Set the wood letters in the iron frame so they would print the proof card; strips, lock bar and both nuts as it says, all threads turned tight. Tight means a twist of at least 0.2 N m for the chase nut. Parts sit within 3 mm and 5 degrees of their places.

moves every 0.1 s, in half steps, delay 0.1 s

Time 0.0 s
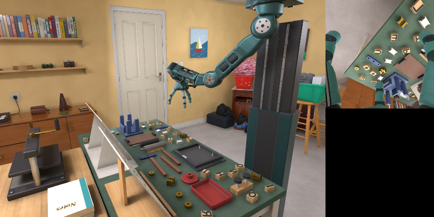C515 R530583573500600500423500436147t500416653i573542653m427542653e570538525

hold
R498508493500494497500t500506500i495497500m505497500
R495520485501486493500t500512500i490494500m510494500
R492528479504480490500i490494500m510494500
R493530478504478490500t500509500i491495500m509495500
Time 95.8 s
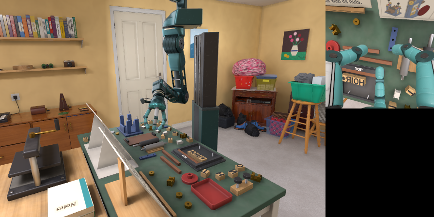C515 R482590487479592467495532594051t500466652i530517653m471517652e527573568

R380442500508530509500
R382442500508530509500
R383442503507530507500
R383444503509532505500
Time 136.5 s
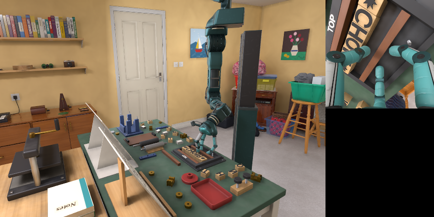C515 R552628490470594484582534547043t500471653i525515653m473515652e584574573

R501496501485500526500m501499501
R493498496491500516500
R482498490
R478500486
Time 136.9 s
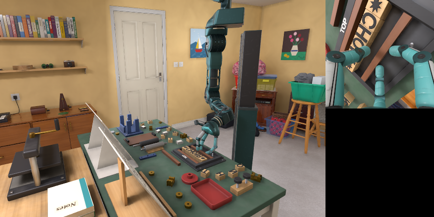C515 R550627489457587476575550543042t500471652i526515652m474515653e583574576

R478500486500500500500
R477500487
R478500489
R478500489
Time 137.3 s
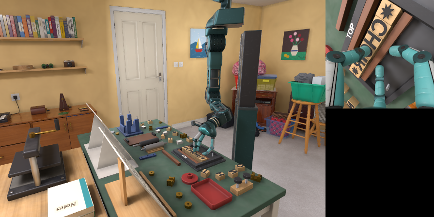C515 R545627487457587476575550543042t500471652i526515652m474515653e583574574

R479500487m500500499
R484500488
R490500494
R493500496
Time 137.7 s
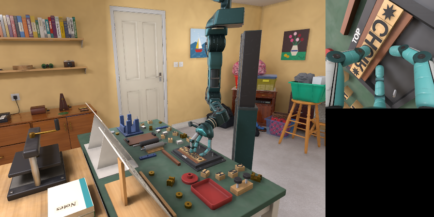C515 R542627484457587476575549543042t500471652i526515652m474515652e584574571

R493498496
R497496500m500500501
R503496503
hold
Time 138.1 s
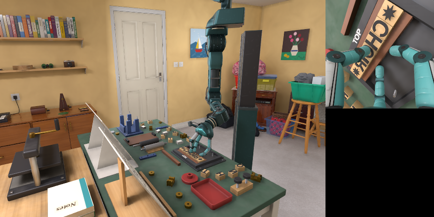C515 R542627484457587476575550543043t500471652i526515652m474515653e584574571

hold
hold
hold
R501500501
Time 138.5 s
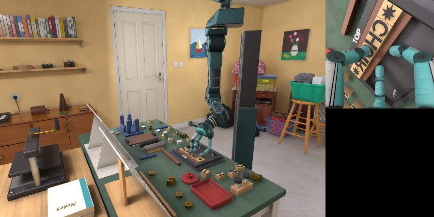C515 R542627485457587476575550543042t500471652i526515652m474515653e584574571

R501500501
R501500501
hold
hold
R500478500
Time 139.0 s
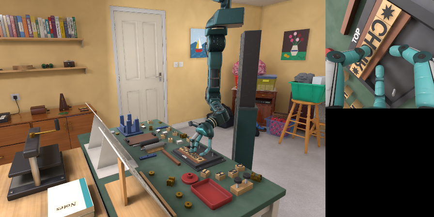C515 R542627485457587476575550543042t500471652i526515652m474515653e584574572

R499458499t500502500i498499500m503499499
R487452497502500494500t500503499m504498498
R467460495509502487500t500506498i493496498m508495497
R437474490517506475500t500501500i499500500m501500500
